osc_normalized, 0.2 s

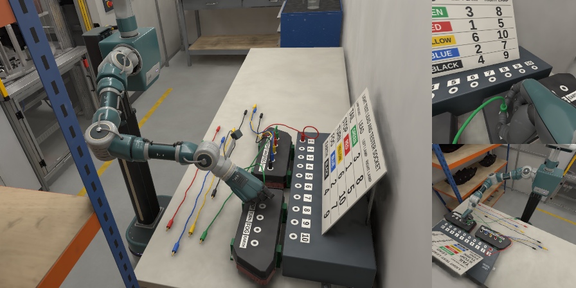R 647 -432 76, 38 44 -81, 77 -64 2, 2, tips 19 35 106, 20 58 107, 7 45 62, -10 43 56, -22 42 51. Base. Camera 776 -1197 788, -28 79 -55, 96 27 -10

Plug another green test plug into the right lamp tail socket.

[-0.001, 0.003, -0.017, 0.000, 0.000, 0.000, 1.00, 0.000, 0.000, 0.000, 0.000, 0.000, 0.000, 0.000, 0.000, 0.000, 0.000, 0.000, 0.000, 0.000, 0.000, 0.000, 0.000, 0.000, 0.000]
